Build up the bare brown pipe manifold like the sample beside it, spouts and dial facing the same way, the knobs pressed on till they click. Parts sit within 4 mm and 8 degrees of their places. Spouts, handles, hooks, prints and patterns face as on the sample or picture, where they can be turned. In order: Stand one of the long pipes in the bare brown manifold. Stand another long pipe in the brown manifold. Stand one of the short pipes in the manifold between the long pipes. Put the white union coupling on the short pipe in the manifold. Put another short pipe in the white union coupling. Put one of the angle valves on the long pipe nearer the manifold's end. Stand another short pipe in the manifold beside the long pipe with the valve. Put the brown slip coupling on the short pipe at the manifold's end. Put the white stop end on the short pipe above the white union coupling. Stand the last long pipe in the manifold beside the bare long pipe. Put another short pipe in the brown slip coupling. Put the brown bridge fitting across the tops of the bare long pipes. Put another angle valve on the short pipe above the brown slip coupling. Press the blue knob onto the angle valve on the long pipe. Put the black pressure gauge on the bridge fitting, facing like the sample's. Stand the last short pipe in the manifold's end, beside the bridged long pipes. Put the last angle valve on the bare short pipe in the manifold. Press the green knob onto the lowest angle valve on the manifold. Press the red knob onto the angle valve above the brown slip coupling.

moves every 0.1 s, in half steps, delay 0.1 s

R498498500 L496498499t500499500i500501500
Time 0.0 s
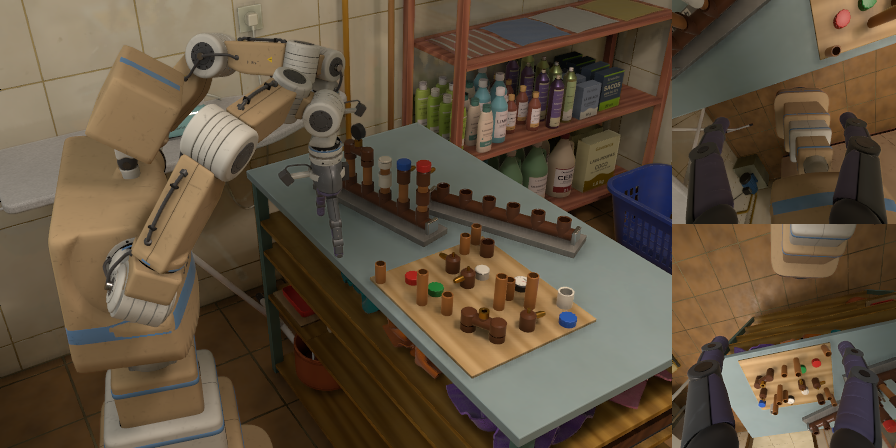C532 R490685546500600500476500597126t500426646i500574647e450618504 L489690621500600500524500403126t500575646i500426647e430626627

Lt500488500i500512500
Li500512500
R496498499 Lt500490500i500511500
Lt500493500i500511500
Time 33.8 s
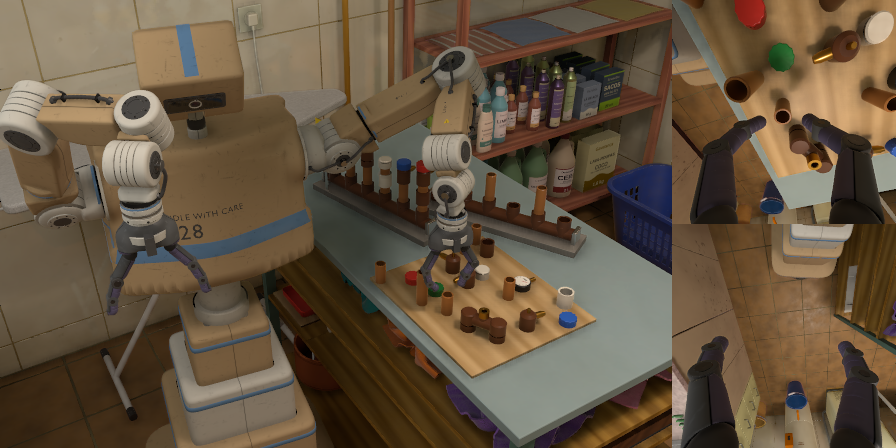C532 R423675486500600500594500535126t500426646i500574647e378611517 L550734565500600501597500523041t500529646i500471646e557636611

hold
hold
L498498502
hold
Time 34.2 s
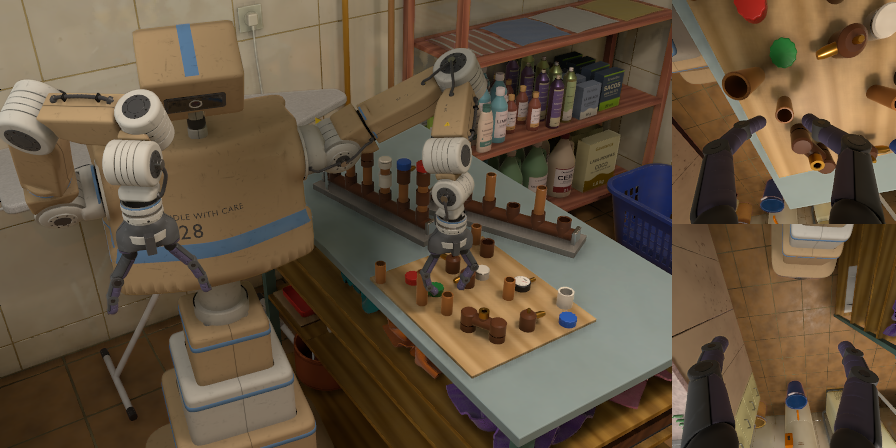C532 R423675486500600500594500535126t500426646i500574647e378611517 L550734564500600500597500523041t500529646i500471646e557636611

L500504502t500495500i500504500
L500518502
L500528502500498500500i500504500
L500526502t500496500i500504500
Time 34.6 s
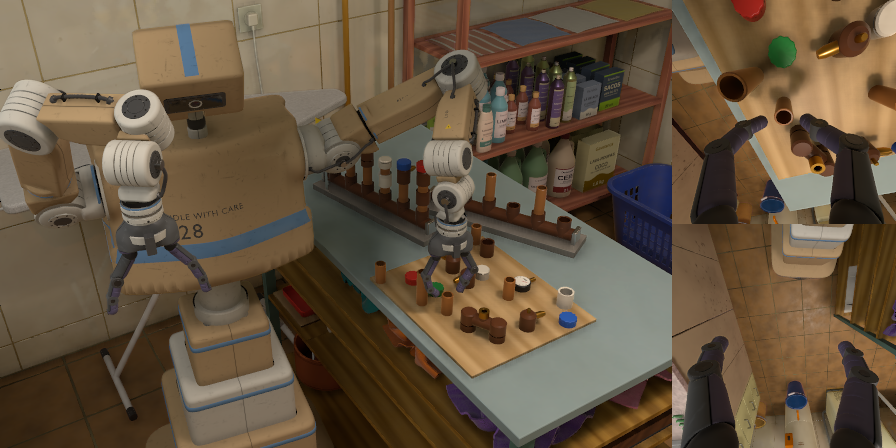C532 R423675486500600500594500535126t500426646i500574647e378611517 L550737564500600500597500523035t500526646i500474646e558637610

L498516502t500496500i500504500
Lt500496500i500504500
Lt500496500i500504500
Lt500496500i500504500
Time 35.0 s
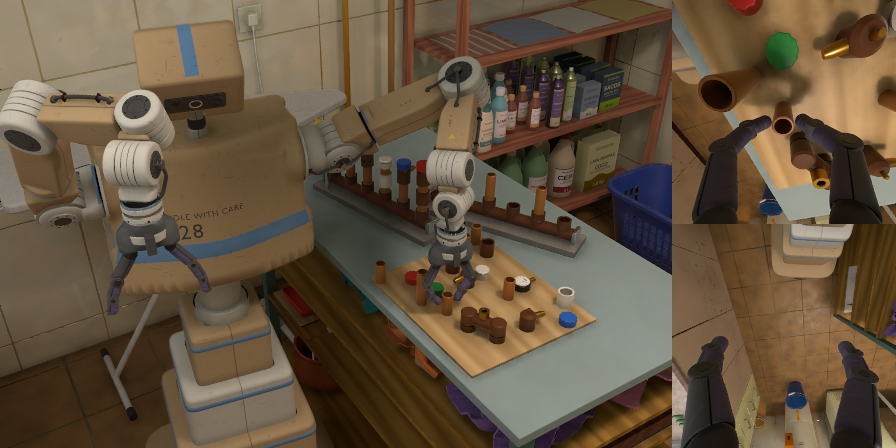C532 R423675486500600500594500535126t500426646i500574647e378611517 L551741564500600500597500524026t500521646i500478646e559640608

Lt500496500i500504500
Lt500497499i500505499
Lt500489495i500517493
Lt500481491i500528486
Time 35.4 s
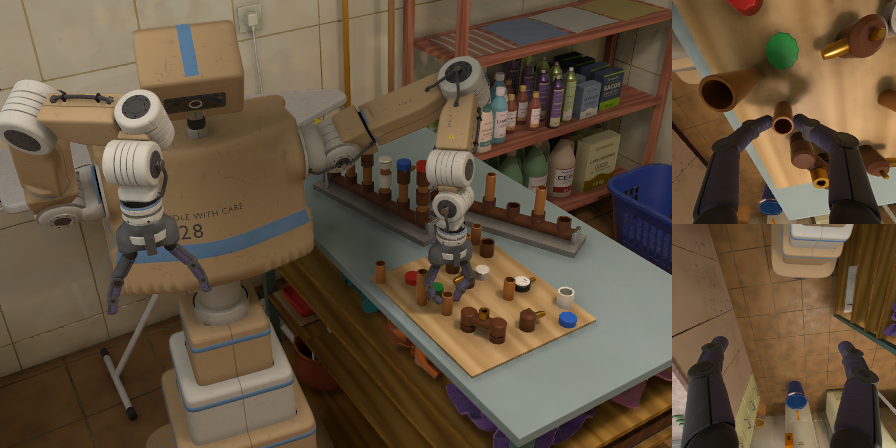C532 R423675486500600500594500535126t500426646i500574647e378611517 L551741564500600500597500524021t500518646i500481647e559640608

Lt500479490i500531484
Li500531485
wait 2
L497476504t500469482i500544471
L503452508t500461473i500553456
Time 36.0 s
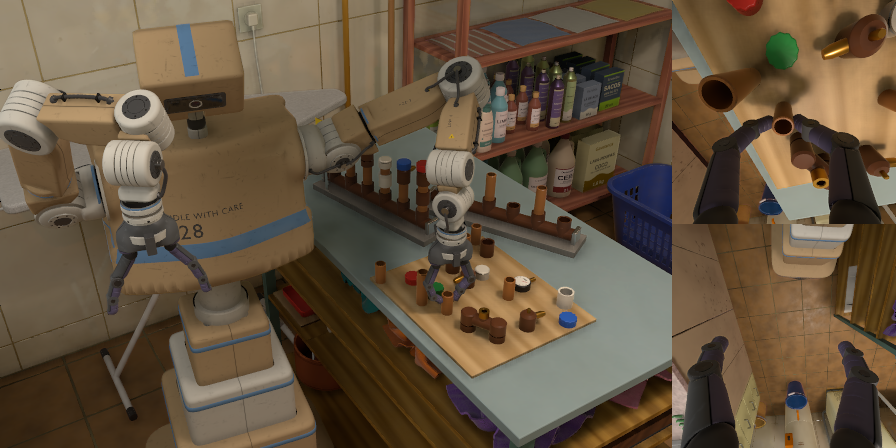C532 R423675486500600500594500535126t500426646i500574647e378611517 L551741564500600500597500524018t500517645i500482646e559640608

L514438528t500460472i500553455
L529436552i500554455
L541452570502502500500e481496578
L547470581t500462473e468480570
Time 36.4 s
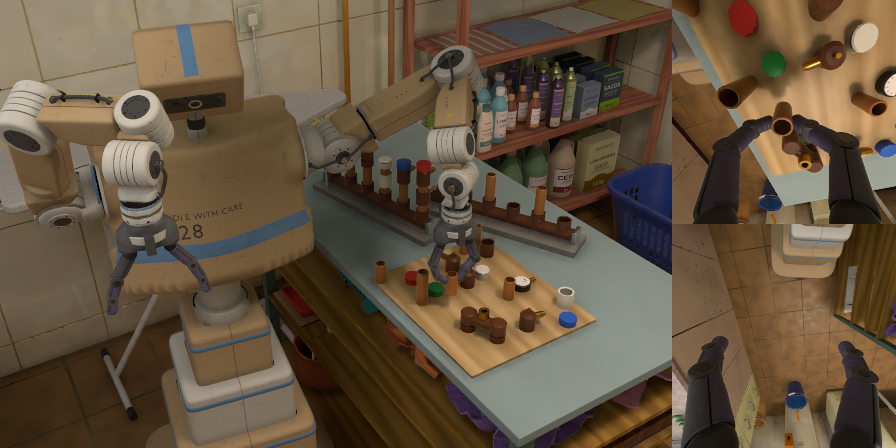C532 R423675486500600500594500535126t500426646i500574647e378611517 L554729570500600499597500524016t500515644i500482645e556637620

L551482586502502500500e461472561
L552484590e460476557
L552486590502502500500
L552486590
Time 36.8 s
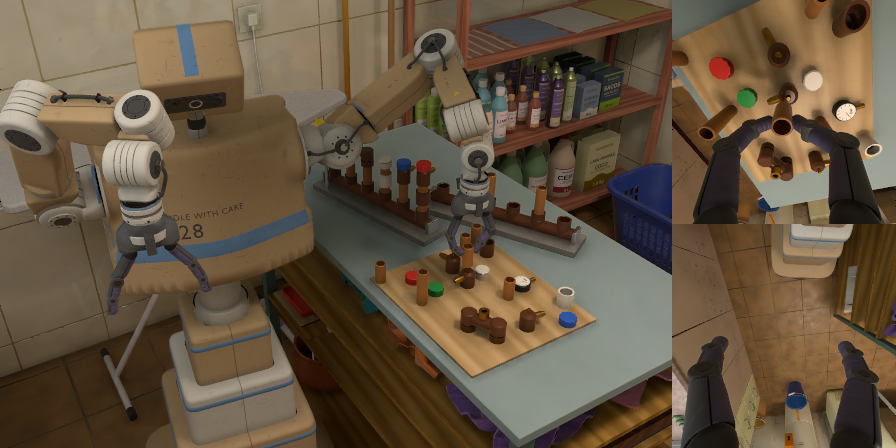C532 R423675486500600500594500535126t500426646i500574647e378611517 L566725588499600499597501522016t500515644i500482645e548633635

L553486586e477496533
L551486586500502500500
L549486585
L550486588502502498500
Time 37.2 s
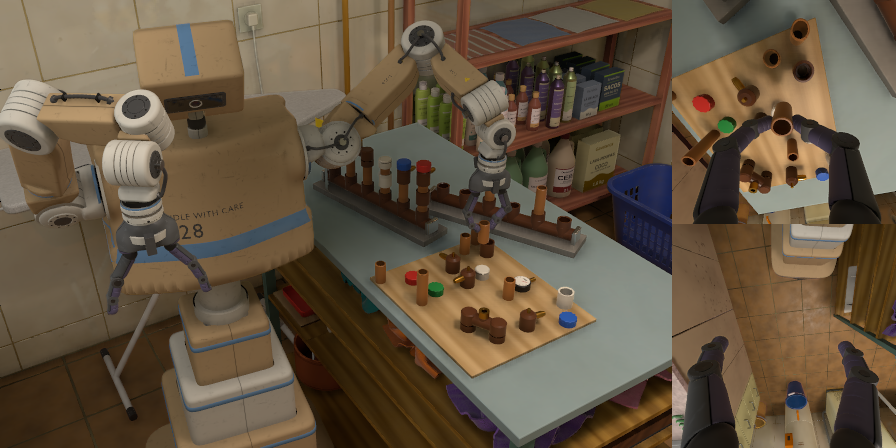C532 R423675486500600500594500535126t500426646i500574647e378611517 L577723607498600499598502521016t500515644i500482645e542631643

L551486586502502498500
L551486586
L553486586502502500500
L551488586
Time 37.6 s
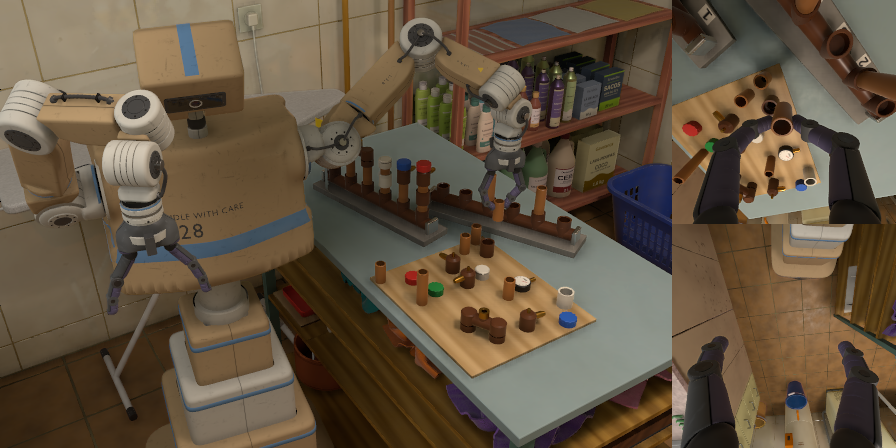C532 R423675486500600500594500535126t500426646i500574647e378611517 L589720627498600499598502520016t500515644i500482645e540630644

L547496581
L544504575500502498500
L529516550
L514526528
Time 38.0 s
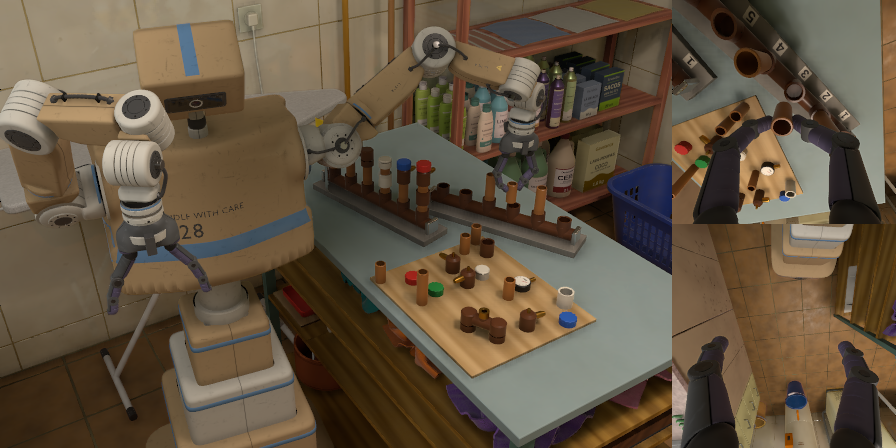C532 R423675486500600500594500535126t500426646i500574647e378611517 L600720644497600499598503519016t500515644i500482645e546634639

L503518510
hold
hold
L498496500t500462475i500554454
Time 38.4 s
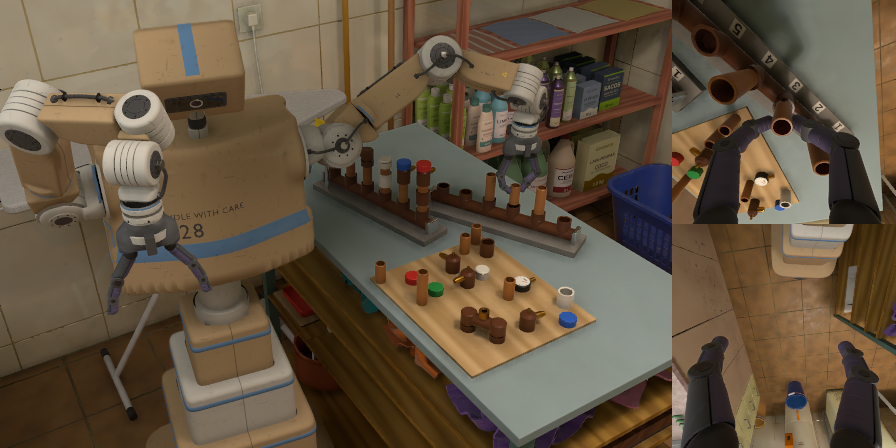C532 R423675486500600500594500535126t500426646i500574647e378611517 L602724648497600499598503519016t500515644i500482645e548637639

hold
L498498500t500462473i500554455
L496506499500500502500
L496516499
